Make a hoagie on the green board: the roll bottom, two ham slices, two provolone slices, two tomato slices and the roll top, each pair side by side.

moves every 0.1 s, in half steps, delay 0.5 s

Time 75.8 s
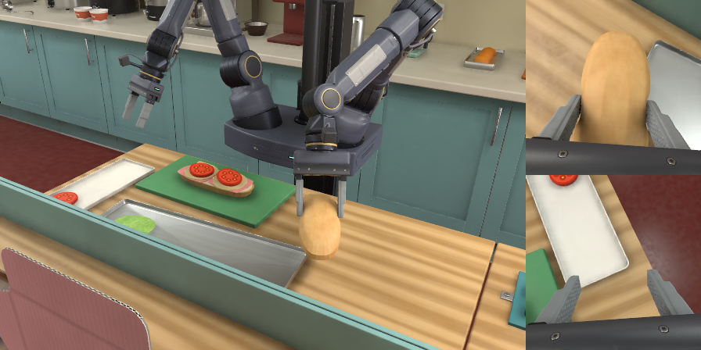C527 R408629584462587468436500577075e455528657 L528633468494586449401501513071e587545540

L460498551502538500500
L459498549500538500500
L460498551500538500500e513512490
L460498551500538502500e512514486
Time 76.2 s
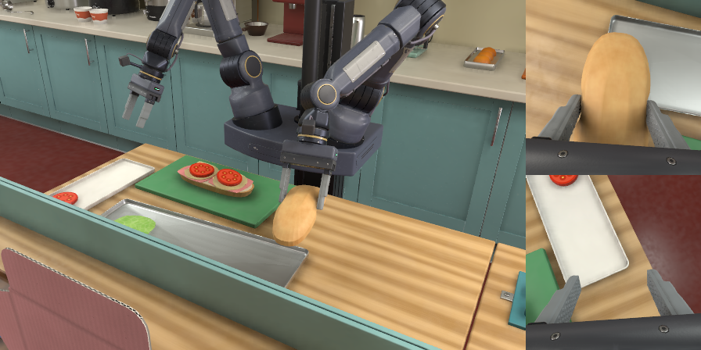C527 R408629584462587468436500577075e455528657 L519633478480586454409501540071e589544542

L462498551502538500500
L460498551500538500500
L462498551500536500500
L462498551500536500500
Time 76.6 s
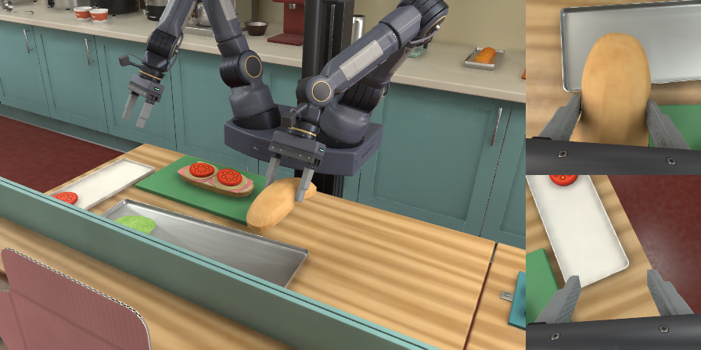C527 R408629584462587468436500577075e455528657 L510633489468587461424501564071e591545542

L462496551500536500500
L462498553502538500500
L464498552502538500500
L464498550500538500500
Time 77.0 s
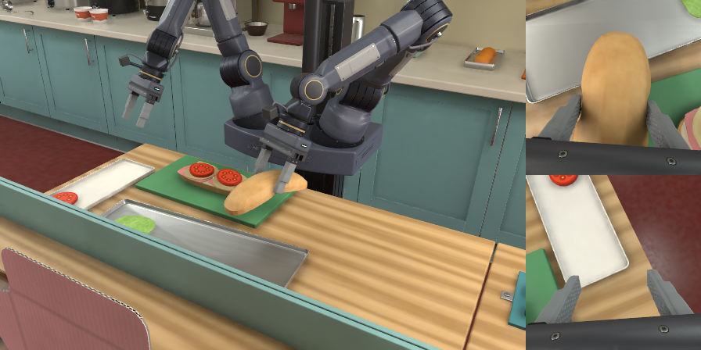C527 R408629584462587468436500577075e455528657 L501633500459587472445501583071e592548539

L462496553500538500500
L464496552500536500500
L464498550500536500500
L464498552500538500500
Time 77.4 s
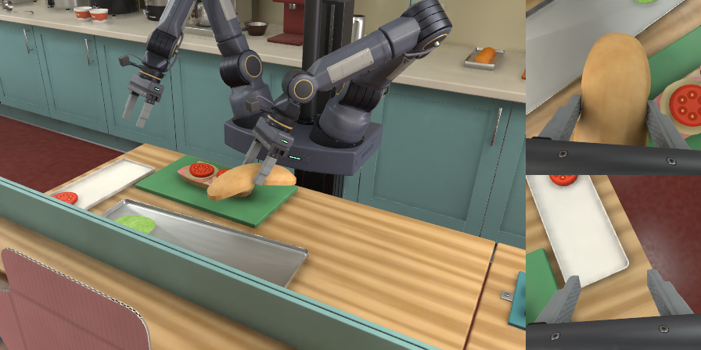C527 R408629584462587468436500577075e455528657 L493633510453587485470500595071e591553534

L464498552500538500500
L466498550500536500500
L466498552502538500500
L466498550502538500500
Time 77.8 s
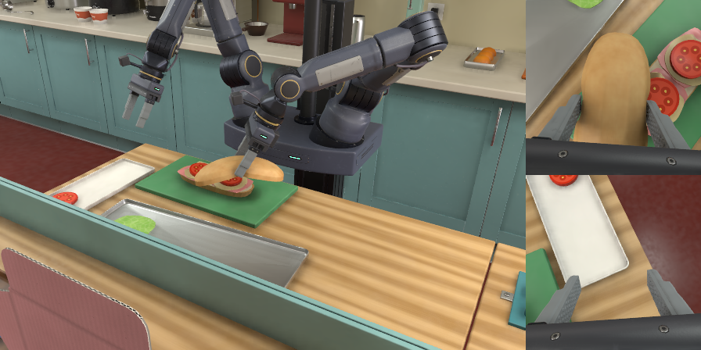C527 R408629584462587468436500577075e455528657 L484632521451587498497501600071e587559528

L468504550500536500500
L473520543500530502500
L481536531500522502500
L491544518500512500500
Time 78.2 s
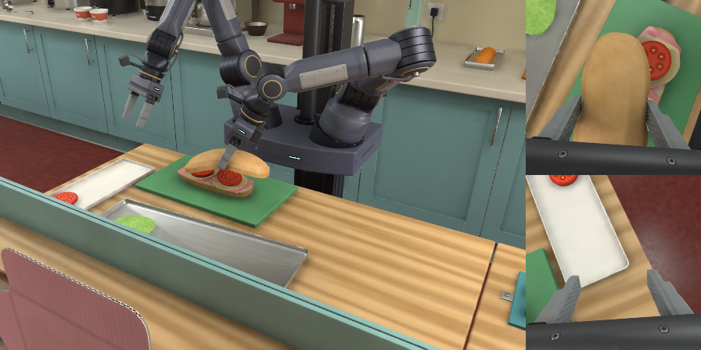C527 R408629584462587468436500577075e455528657 L476632532453587512525500597071e579566523

L497542509
L502538502
L502530500500500500533
L502516500
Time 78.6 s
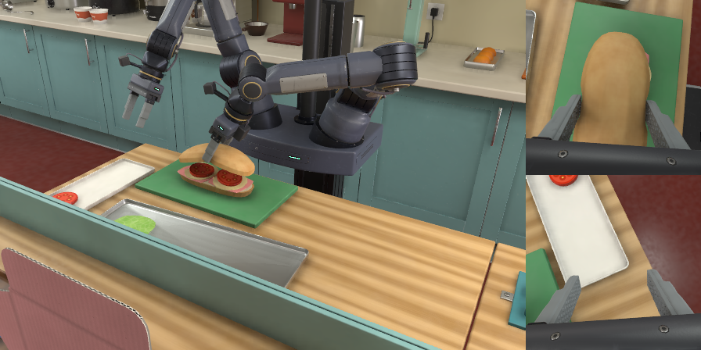C527 R408629584462587468436500577075e455528657 L469635542457587524548500587071e571573519

hold
hold
hold
hold
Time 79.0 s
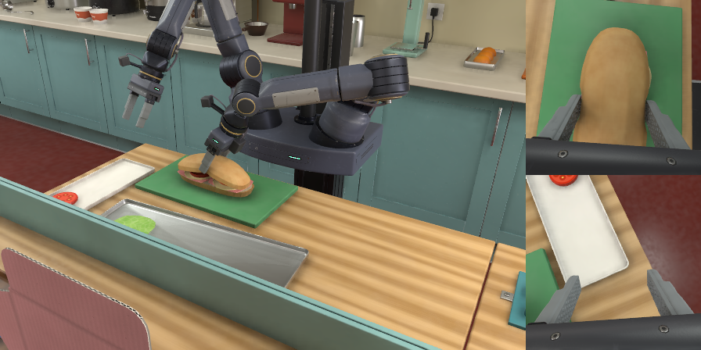C527 R408629584462587468436500577075e455528657 L468643543458587525552500586071e569576517

hold
hold
hold
hold
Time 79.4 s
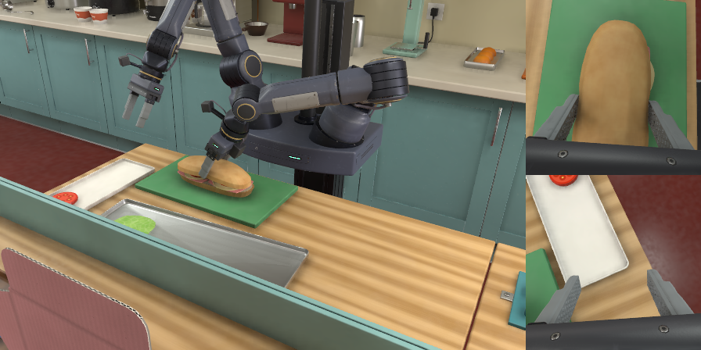C527 R408629584462587468436500577075e455528657 L469646543458587526552500586091e569577517

hold
L502500502
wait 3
L502488500
L502474502
L502452502
